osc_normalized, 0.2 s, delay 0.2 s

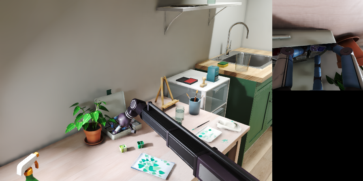R 983 -191 43, 59 24 -77, 29 83 48, 37, tips 0 -29 147, 24 15 146, -20 11 145. Camera -3 564 803, 67 -64 -38, -70 -72 -2

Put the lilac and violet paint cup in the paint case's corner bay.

[0.000, 0.000, 0.000, 0.000, 0.000, 0.000, 0.41, 0.000, -0.010, 0.002, 0.009, 0.006, 0.001, 0.000, 0.000, 0.000]
